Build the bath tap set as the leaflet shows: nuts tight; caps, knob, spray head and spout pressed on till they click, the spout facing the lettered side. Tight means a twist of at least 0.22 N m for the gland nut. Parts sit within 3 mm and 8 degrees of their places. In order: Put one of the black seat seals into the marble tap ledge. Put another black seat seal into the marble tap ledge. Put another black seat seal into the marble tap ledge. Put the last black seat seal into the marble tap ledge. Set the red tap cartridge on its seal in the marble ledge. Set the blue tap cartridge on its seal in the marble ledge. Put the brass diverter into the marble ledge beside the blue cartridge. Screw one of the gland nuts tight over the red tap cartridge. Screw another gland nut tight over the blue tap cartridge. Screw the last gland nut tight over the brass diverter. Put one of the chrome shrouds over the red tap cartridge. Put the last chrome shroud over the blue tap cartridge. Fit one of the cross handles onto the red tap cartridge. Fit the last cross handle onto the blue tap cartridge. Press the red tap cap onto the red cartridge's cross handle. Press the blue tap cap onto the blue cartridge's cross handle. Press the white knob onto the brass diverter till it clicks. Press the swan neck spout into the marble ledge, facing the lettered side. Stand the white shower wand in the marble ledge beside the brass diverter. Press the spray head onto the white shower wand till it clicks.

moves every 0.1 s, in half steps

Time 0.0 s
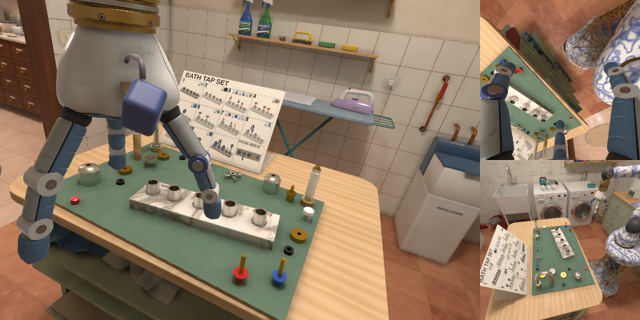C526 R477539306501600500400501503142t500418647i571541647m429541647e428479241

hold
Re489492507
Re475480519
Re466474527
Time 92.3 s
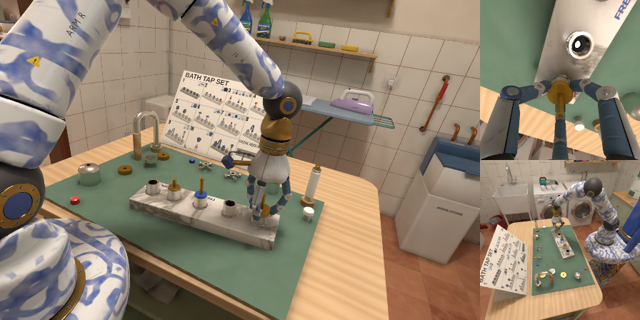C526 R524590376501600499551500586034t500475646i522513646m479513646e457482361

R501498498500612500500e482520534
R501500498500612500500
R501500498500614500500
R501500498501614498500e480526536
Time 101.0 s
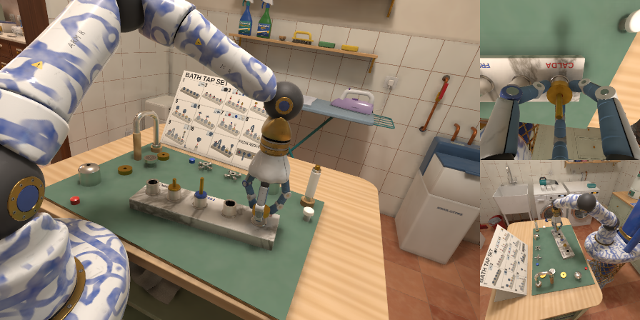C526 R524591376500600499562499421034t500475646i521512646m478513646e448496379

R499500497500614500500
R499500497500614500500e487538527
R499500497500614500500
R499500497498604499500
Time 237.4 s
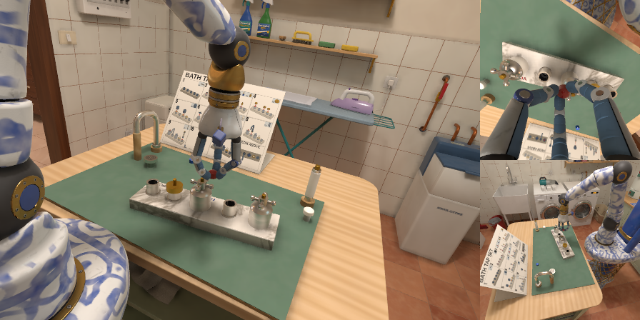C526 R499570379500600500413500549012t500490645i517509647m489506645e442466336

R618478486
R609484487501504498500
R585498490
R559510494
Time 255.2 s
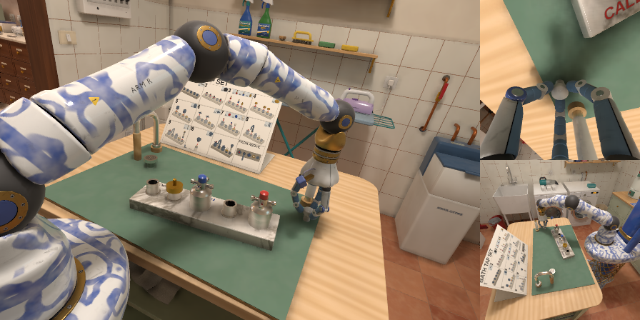C526 R558599393500600499473501596025t500479647i518510647m483510647e483510371

Rt500506497i491495495m508495496
Rt500510496i488494494m510494495
Rm510494495
hold
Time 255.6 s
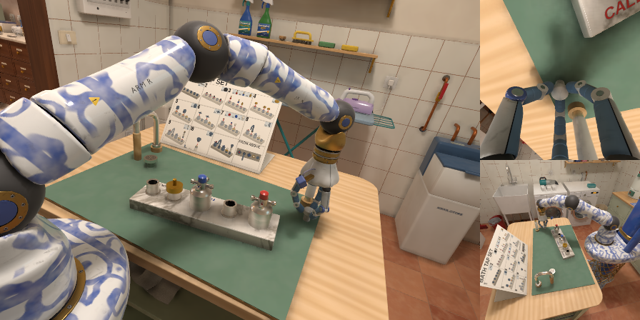C526 R558599393500600499473501596022t500481646i516510646m484509646e484510371

Ri490493495
Rt500505498i493495497m507496497
hold
R500496500t500507497i491494496m508495496
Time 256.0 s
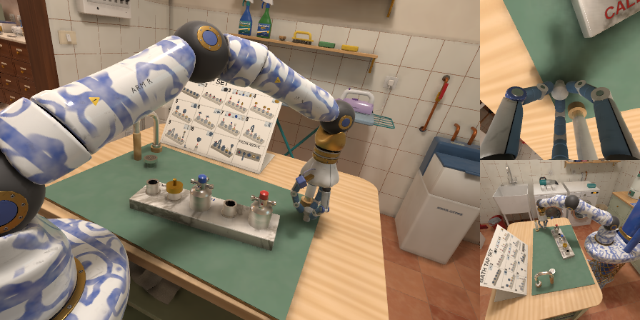C526 R558599393500600499473501596023t500480646i517510647m484509646e483510371

R497478501t500511495i486491492m514492492
R489456501500498500500t500513494i484490491m516491491
R465436499500492500500e460452500
R435426500500488500500e435432500
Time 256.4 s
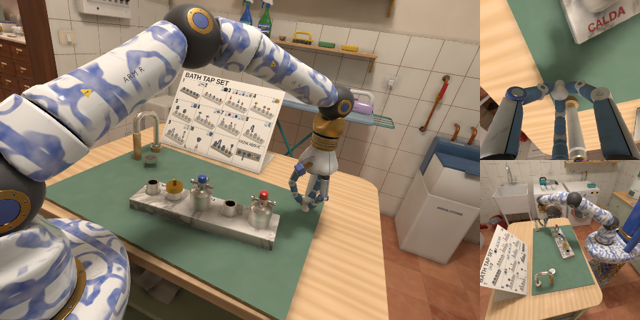C526 R553589393501600500470500595022t500481646i516509646m485509646e480505370

R410426500500484500500t500514494i483490490m516490491e416418492
R395430499499480502500t500516492i480488488m518489489e409416481
R389436499497476501500t500517491i478487486m521488487e406420471
R384440500497476501500t500518491m522487486e409426462
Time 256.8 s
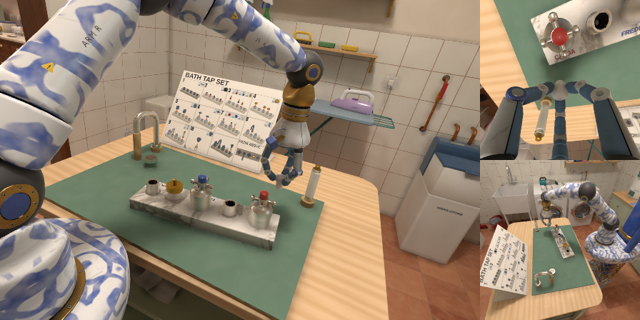C526 R535577393501600500458500591021t500481646i516509646m485509646e461488366

R382448501497474501500i478486486e412432452
R380456501499474502500e417438443
R375466501499472502500
R372474498497474503500
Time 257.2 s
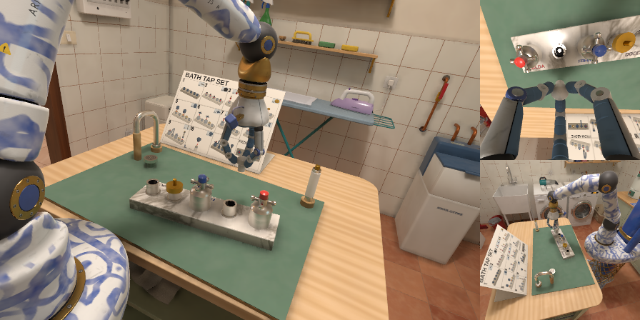C526 R507567393502600501440500580021t500481646i516509646m485509646e444474354

R372484500497474503500
R372494500497476501500
R378502500497480501500
R389508499499484502500
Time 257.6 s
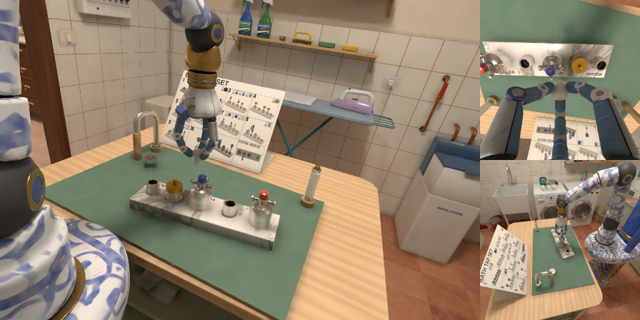C526 R484566392502600500429501570021t500481646i516509646m485509646e435466337

R413516501499490502500
R441520500499494502500
R470516501
R490506499499498502500
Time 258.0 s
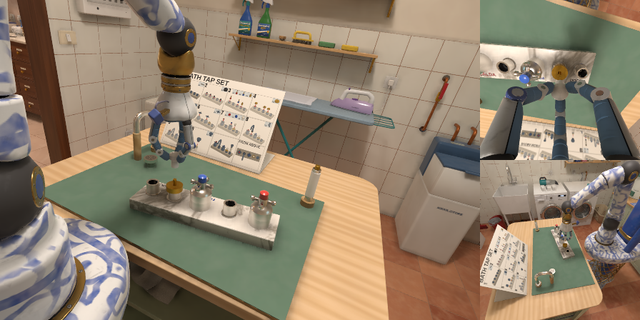C526 R470569392501600500425501566021t500481646i516509646m485509646e434464332

hold
hold
R502516501
R503532499499500502500
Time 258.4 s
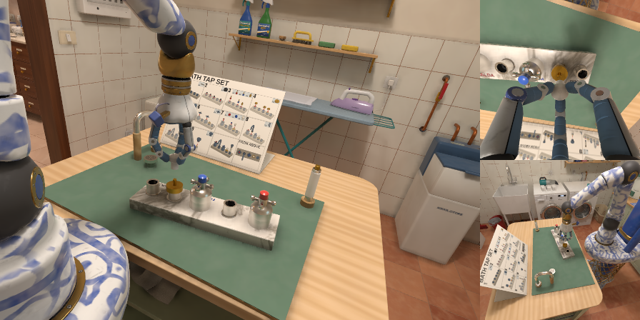C526 R471571392501600500425501566021t500481646i516509646m485509646e434465333

R501538498e488510532
R500532500
R498526499
R500520500
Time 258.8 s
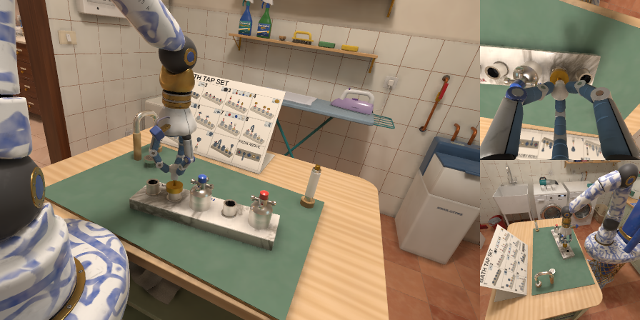C526 R471578392500600500425500566021t500481646i516509646m485509646e432467338

R501518498
R500518500m520486487
R500518500t500513494i484490491m514490492
R500518500t500512494
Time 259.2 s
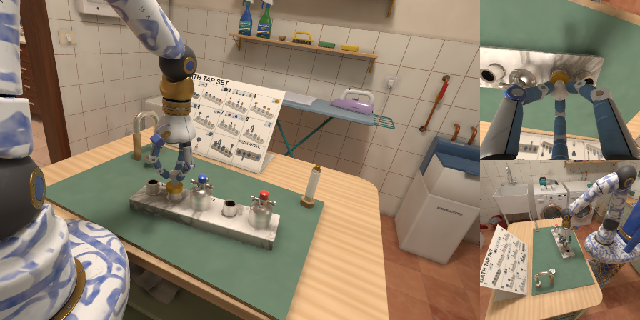C526 R471581392500600500425500566021t500481646i516509646m485509646e432468341

R500518500
R500522500t500514494i483489490m515490491
R500522500t500516493i481489489m517489490
Rt500517492i478488487m520488488
R500512500t500518491i477487486m521487487
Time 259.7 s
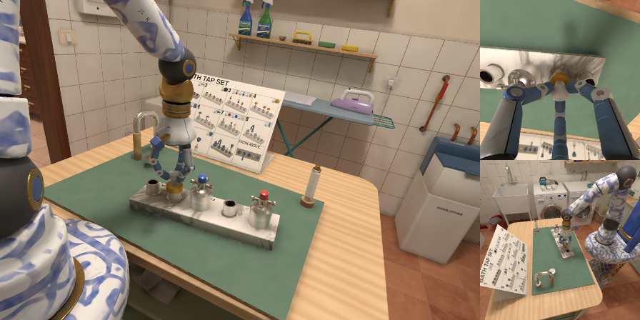C526 R471582392500600500425500566021t500481645i516509645m485509645e432468343

R500506500t500518492
R500500500
R500496500
R500496500
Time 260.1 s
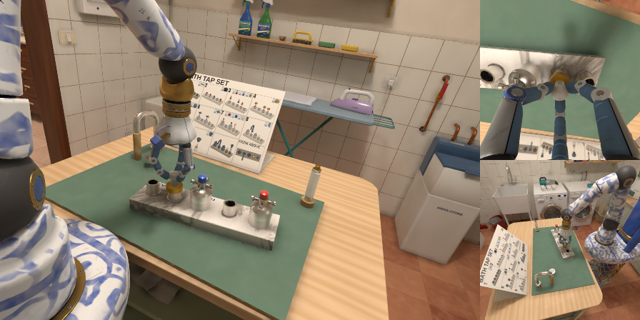C526 R471582392500600500425500566021t500481646i516509646m485509645e432468342

Rt500515493i480488489m519489489
Rt500517492i478487487m521488488
Rt500518491i477487485m522487486
Rt500514494i482490490m517490491
Rt500505498i494496497m506496497
Rt500499500i501500500m499500500
Rt500499500i501501500m499501500
Rt500498500i501501500m499501500
Rt500498499i501501499m498501499
Rt500495500i505503500m495502500
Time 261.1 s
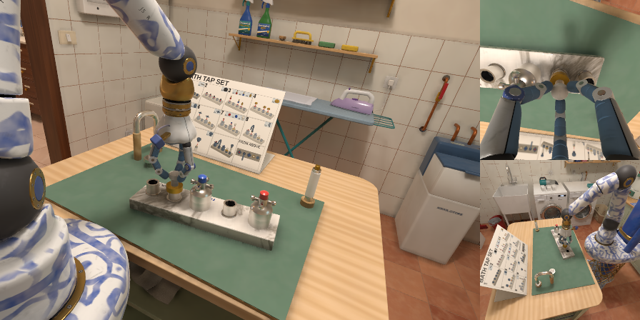C526 R471581392500600500425500566027t500478646i518511646m482511646e432468341

Rm495503500
hold
Ri502501500
Rt500499500m498500500
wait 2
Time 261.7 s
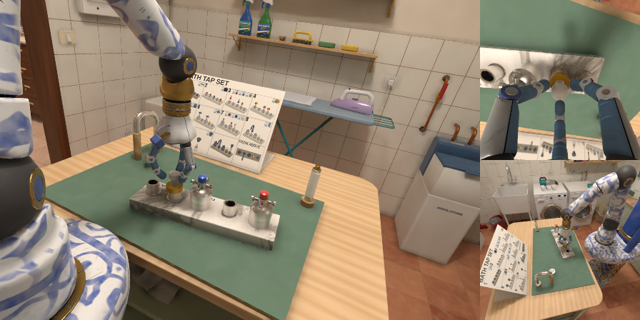C526 R471581392500600500425500566038t500473646i523514646m477513646e432468341

hold
R499476502500502500500
R496454507500508500500t500497500i503502500m497502500
R484442537500530500500
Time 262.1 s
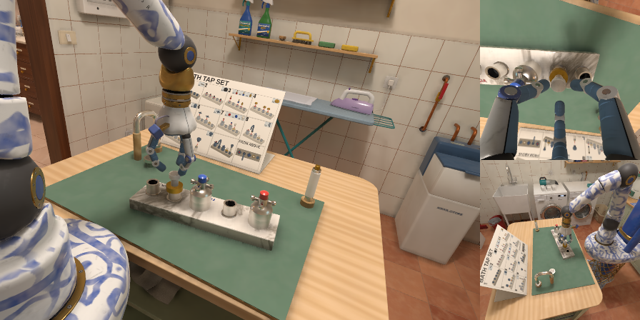C526 R470575393500600500428500570041t500472646i524514646m475514646e432466338

R473446571500554500500t500497500
R461458599502574501500t500496500i504502500m497502500e458522551
R456472608502588501500e445532570
R457480606504596501500e446540575
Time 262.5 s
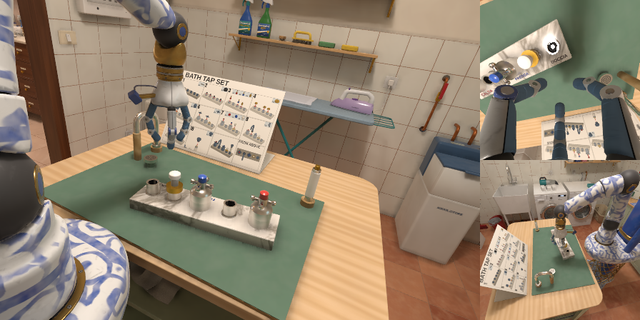C526 R462567413501600501476500597049t500468646i528516647m472516646e425470346

R460486603504598501500
R462486597505598504500
R460488596505598504500
R462486597505598504500
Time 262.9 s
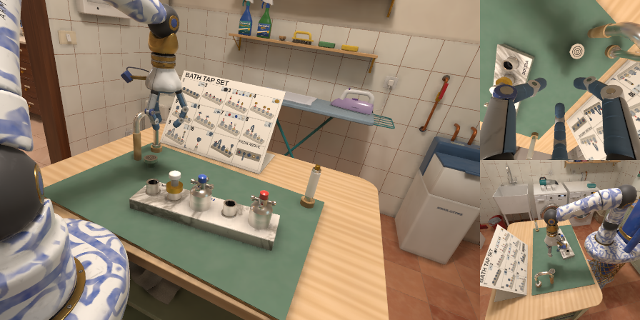C526 R454564433501600503544497590050t500467646i529517647m472516646e415480361

R461486599505596504500e470564566
R458486602504598506500e479572569
R456486608504596506500e496578570
R458488610504588506500
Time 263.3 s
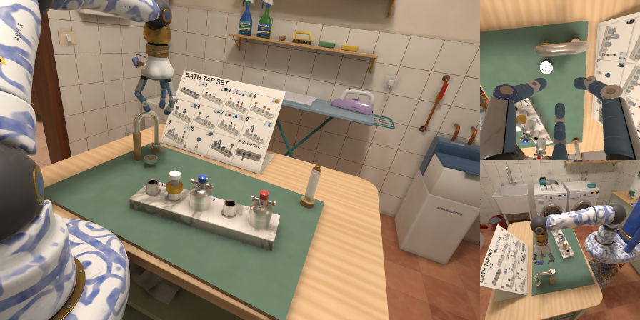C526 R445561454501600504591497541050t500467646i529517647m472516646e412495375

R459494606504576506500
R468508584505554504500
R479518556505532504500
R489514528503514503500
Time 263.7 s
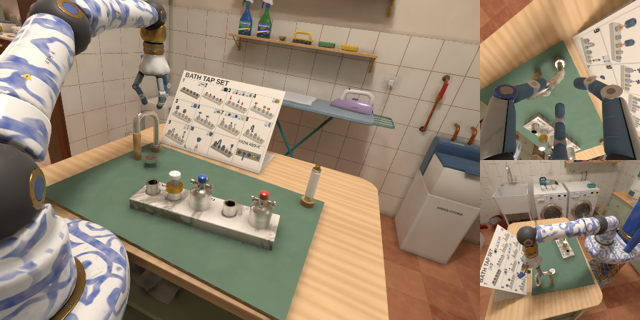C526 R439562469501600506600499509050t500467646i529517647m472516646e419509387

R496506511
hold
hold
hold
hold
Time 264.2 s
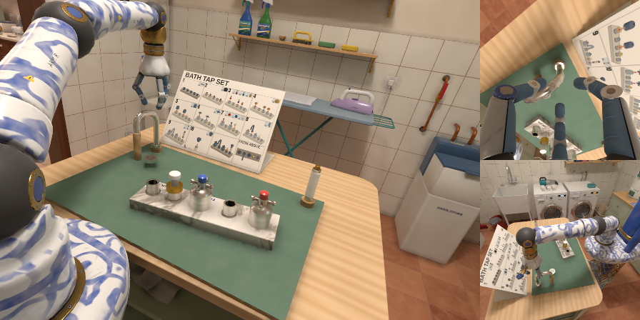C526 R438563470500600506600499507050t500467646i529517647m472516646e420511387

R502500501
hold
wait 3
Re510488495
Re519480494
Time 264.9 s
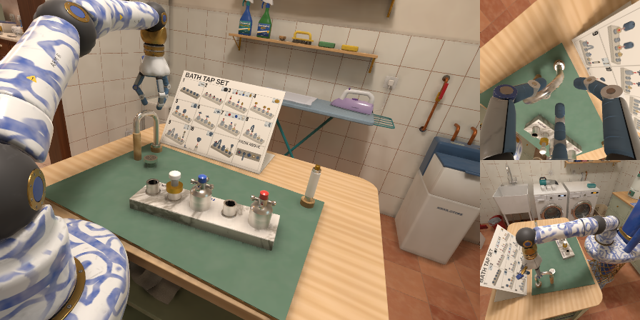C526 R438563470500600506600499507050t500467646i529517647m472516646e421510387

Re523480493
Re523482493
Re523484495
Re523486495
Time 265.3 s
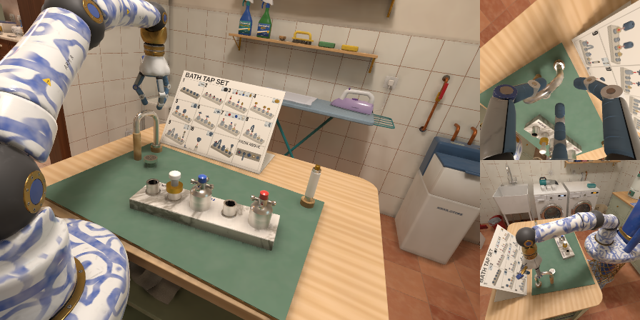C526 R438563470500600506600499507050t500467646i529517647m472516646e426506386

Re525488495
hold
hold
hold
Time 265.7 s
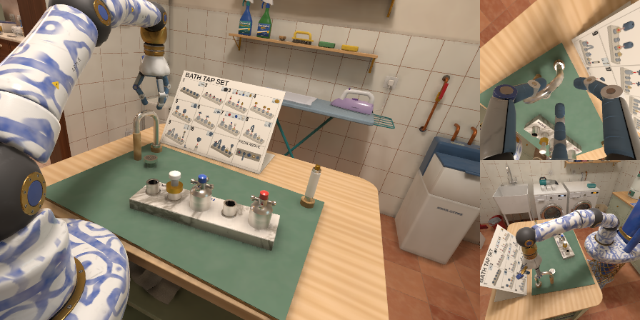C526 R438563471500600507600499507050t500467646i529517647m472516646e429505385

R500520500
R502542501
R501558503
R501564503500498500500
